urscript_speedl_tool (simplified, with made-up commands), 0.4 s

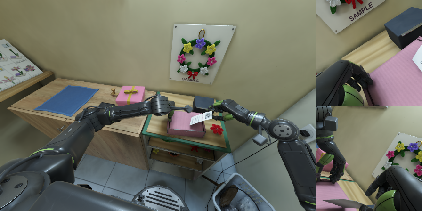R 250 381 327, -46 78 43, -44 -61 65, 10, tips 15 28 124, 15 63 125, 6 43 74, -10 40 66, -21 39 59. L 72 462 375, 14 99 2, -23 5 -97, 40, tips 15 -19 124, 21 -74 125, 4 -75 125, -13 -75 121, -28 -77 109. Base. Camera 1346, 0 71 70, 100 0 0

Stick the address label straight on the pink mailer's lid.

right: speedl(in_tool([-0.032, -0.001, -0.082, 0.36, -0.03, 0.52]), a=5)
right: rq_move(228)
right: set_thumb([-0.001, -0.003, -0.001])
right: set_index([0.000, 0.000, 0.000])
right: set_middle([0.000, 0.000, 0.000])
right: set_ring([0.000, 0.000, 0.000])
right: set_little([0.000, 0.000, 0.000])
left: speedl(in_tool([0.001, 0.000, 0.000, 0.00, 0.00, 0.00]), a=5)
left: rq_move(147)
left: set_thumb([0.000, 0.000, 0.000])
left: set_index([0.000, 0.000, 0.000])
left: set_middle([0.000, 0.000, 0.000])
left: set_ring([0.000, 0.000, 0.000])
left: set_little([0.000, 0.000, 0.000])
set_base([0.000, 0.000, 0.000])
